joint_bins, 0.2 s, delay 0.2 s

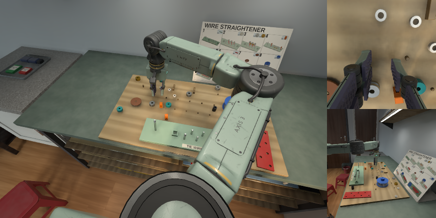R joints 31 98 -90 96 -82 89 -116, 738 153 811, 0 0 -100, 0 -100 0, 28. Torso joints 591. Base. Camera 231 16 1315, 62 13 -77, 21 -98 0

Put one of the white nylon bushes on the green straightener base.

125 130 130 120 130 131 123 60 128 128 128 128
